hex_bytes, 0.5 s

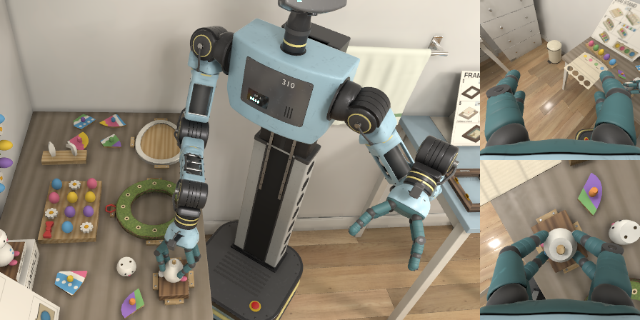R -46 1039 663, -14 92 -38, -95 -1 32, 32, tips 19 -23 130, 19 25 131, -19 27 131, -19 -26 130. L 381 709 534, -47 57 -67, -82 -1 57, 112, tips 19 66 131, 19 -66 131, -19 -66 131, -19 66 131. Base. Camera 1110, 8 69 72, 99 -12 0

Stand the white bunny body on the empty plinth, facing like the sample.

7FC80A808800800800A5780A72F83480092184F80092D84F8006D684D800800800800800800000800800800800800800800800800800800800800800800
